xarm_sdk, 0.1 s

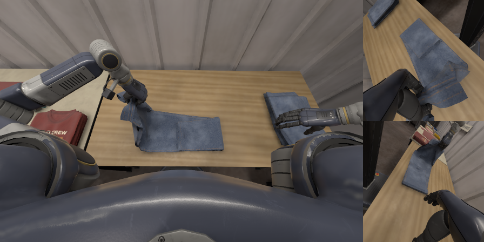R 274 -476 1045, 0 -1 -100, 27 96 -1, 96, tips 15 -12 123, 21 106 124, 4 107 126, -12 107 122, -28 105 102. L 393 224 1055, 0 48 -88, 0 88 48, 7, tips 15 -25 123, 20 -46 124, 5 -46 125, -12 -47 122, -28 -88 109. Base. Head 0 66. Camera 92 7 1537, 41 0 -91, 0 -100 0
right.set_servo_cartesian([273.6, -475.8, 1044.5, -179.7, 0.1, 164.4])
right.set_gripper_position(850)
right.move_thumb(15.3, -12.3, 123.0)
right.move_index(21.1, 106.0, 124.1)
right.move_middle(3.7, 106.6, 125.6)
right.move_ring(-12.4, 107.2, 121.7)
right.move_little(-27.6, 104.7, 101.8)
left.set_servo_cartesian([393.2, 223.9, 1055.5, 151.6, 0.1, 179.9])
left.set_gripper_position(58)
left.move_thumb(15.5, -24.5, 123.4)
left.move_index(19.6, -45.9, 123.9)
left.move_middle(4.9, -46.2, 124.7)
left.move_ring(-12.3, -46.8, 122.0)
left.move_little(-27.6, -88.4, 109.5)
base.move(0.0, 0.0, 0.0)
head.move(0.1, 65.9)

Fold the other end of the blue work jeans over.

right.set_servo_cartesian([273.6, -478.1, 1043.4, -179.8, 0.0, 164.4])
right.move_thumb(15.0, -11.7, 123.3)
right.move_index(21.0, 106.6, 124.6)
right.move_middle(4.0, 106.4, 125.9)
right.move_ring(-12.4, 107.2, 121.1)
right.move_little(-27.6, 104.8, 101.7)
left.set_servo_cartesian([393.3, 221.4, 1056.6, 151.4, 0.1, 179.9])
left.set_gripper_position(0)
left.move_thumb(16.7, -37.8, 120.3)
left.move_index(19.6, -38.1, 120.3)
left.move_middle(4.5, -42.6, 122.7)
left.move_ring(-12.3, -46.7, 122.0)
left.move_little(-27.5, -89.4, 109.5)
base.move(-0.1, -32.7, 0.0)
